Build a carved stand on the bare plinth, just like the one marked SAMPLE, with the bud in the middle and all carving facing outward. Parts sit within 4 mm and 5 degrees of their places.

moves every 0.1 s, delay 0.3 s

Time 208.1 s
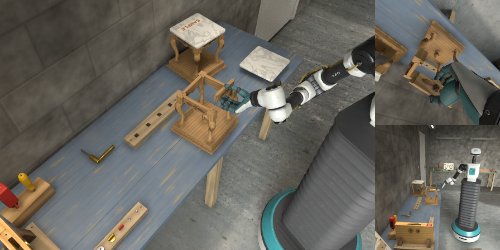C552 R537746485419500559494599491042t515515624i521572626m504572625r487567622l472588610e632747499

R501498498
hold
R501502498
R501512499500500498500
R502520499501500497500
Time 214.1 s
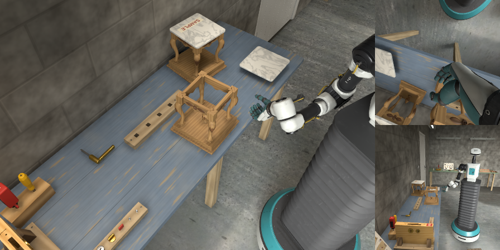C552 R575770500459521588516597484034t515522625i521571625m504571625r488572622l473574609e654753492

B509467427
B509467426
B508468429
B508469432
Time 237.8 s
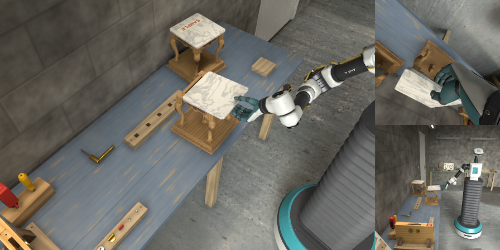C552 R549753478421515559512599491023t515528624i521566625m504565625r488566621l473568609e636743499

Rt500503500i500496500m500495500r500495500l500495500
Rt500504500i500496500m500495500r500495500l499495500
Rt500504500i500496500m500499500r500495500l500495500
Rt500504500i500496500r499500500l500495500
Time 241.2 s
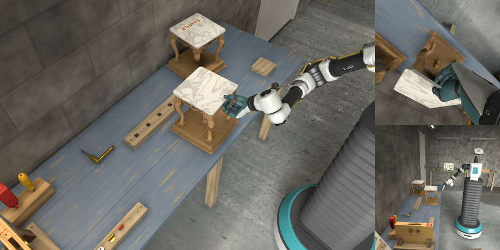C552 R539756485420510559508600494005t515537623i521557625m504557625r488558622l473554609e632738504

hold
hold
hold
Rt502515495i499491497m500495498r500498499
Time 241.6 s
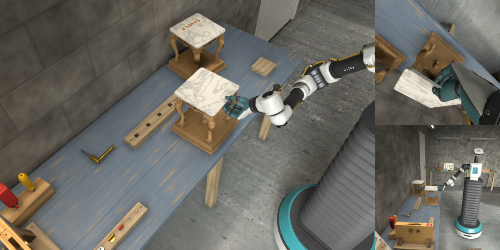C552 R540756484420509559507600494005t515537623i521557625m504557625r488558622l473554609e633739503

Rt500499500i500499500m500499500r500499500
Rt500498500i500502500m500502500r500502500l500502500
Rt500496500i500504500m500504500r500504500l500505500
Rt500492500i500509500m500508500r501505499l499513500
Rt500492500i500509499m500509499r500508500l500512500
Rt500495501i500505500m500506500r500505500l500509500
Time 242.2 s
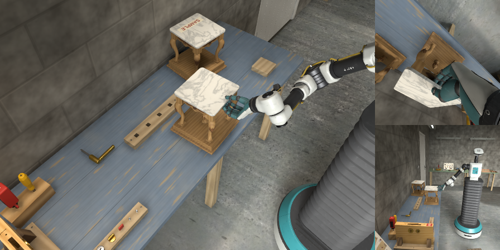C552 R540756484420509559507600494010t515534624i521560625m504560626r488560622l473556609e633739503

Rm500505500l500504500
R506499496m500504501
R514499489
R522498483t500497500i500503500m500504501r499503500l500503500
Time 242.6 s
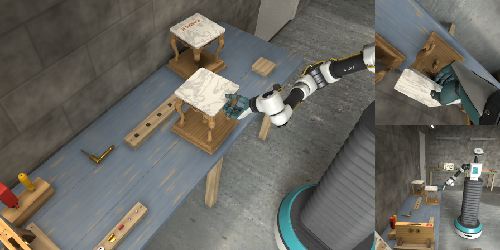C552 R540756484420509559507600494024t515527624i521566625m504566624r488567622l473569609e633739503

R527495479m500501500
R528493478t500495500i500505500m500503500r500505500l500505500
R525492480t500496500r500504500
R524492481t500494500i500505500m500505500r500506500l500506500
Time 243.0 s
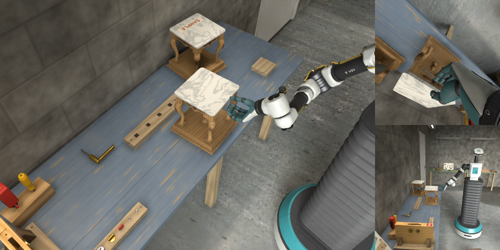C552 R548756479420509559507600494029t515525625i521569625m504570625r487569622l473571609e639745498

R523492482t500496500r500504500
R522493483t500495500i500505500m500505500r500505500l500505500
R521493484
R516494487
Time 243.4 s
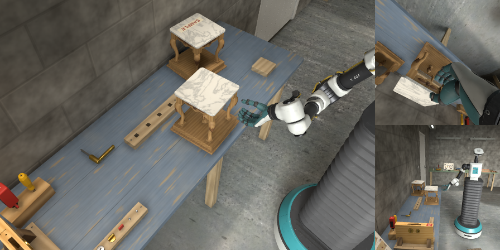C552 R558753471420509559507600494040t515519625i521574625m504575625r487575622l473577610e646752488

hold
hold
hold
hold
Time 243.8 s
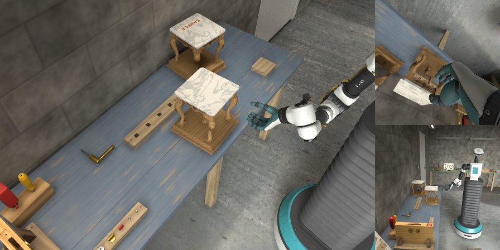C552 R565751466420509559507600494046t515516625i521578625m504578625r487578622l473580610e652755479

hold
hold
hold
hold
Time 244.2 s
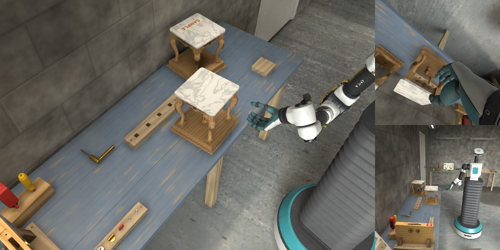C552 R564751467420509559507600494046t515516625i521578625m504578625r487578622l473580610e652755479

hold
hold
hold
hold
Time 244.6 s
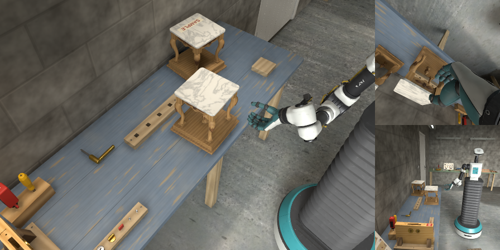C552 R564751466420509559507600494046t515516625i521578625m504578625r487578622l473580610e652755479

hold
hold
hold
hold
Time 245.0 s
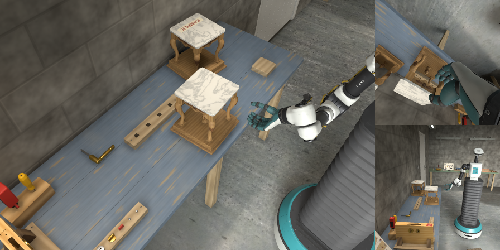C552 R564751466420509559507600494046t515516625i521578625m504578625r487578622l473580610e652755479

done
